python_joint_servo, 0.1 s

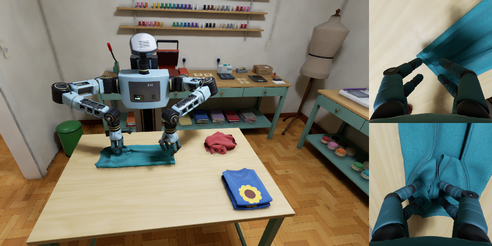R joints 104 51 -113 124 90 -74 70, 386 -162 39, 0 0 -100, 100 2 0, 31, tips 19 -24 131, 19 23 131, -19 23 131, -19 -24 132. L joints 109 34 -116 97 105 -74 107, 485 133 76, -1 0 -100, -65 -76 0, 30, tips 18 23 131, 19 -23 131, -19 -23 131, -19 23 131. Torso joints 619. Base. Camera 1333 63 788, -84 14 -53, 14 99 4
right.servo_j([1.807, 0.882, -1.978, 2.156, 1.570, -1.300, 1.221])
right.gripper.move(0.031)
right.move_thumb(0.019, -0.024, 0.131)
right.move_index(0.019, 0.023, 0.131)
right.move_middle(-0.019, 0.023, 0.131)
right.move_ring(-0.019, -0.024, 0.132)
left.servo_j([1.908, 0.586, -2.023, 1.691, 1.830, -1.290, 1.866])
left.gripper.move(0.030)
left.move_thumb(0.018, 0.023, 0.131)
left.move_index(0.019, -0.023, 0.131)
left.move_middle(-0.019, -0.023, 0.131)
left.move_ring(-0.019, 0.023, 0.131)
torso.move(0.619)
base.move(0.000, 0.000, 0.000)

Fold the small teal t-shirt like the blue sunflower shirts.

right.servo_j([1.835, 0.884, -1.948, 2.164, 1.613, -1.334, 1.185])
right.gripper.move(0.030)
right.move_thumb(0.019, -0.023, 0.131)
right.move_ring(-0.019, -0.023, 0.132)
left.servo_j([1.907, 0.565, -2.034, 1.658, 1.848, -1.293, 1.951])
left.move_thumb(0.018, 0.024, 0.131)
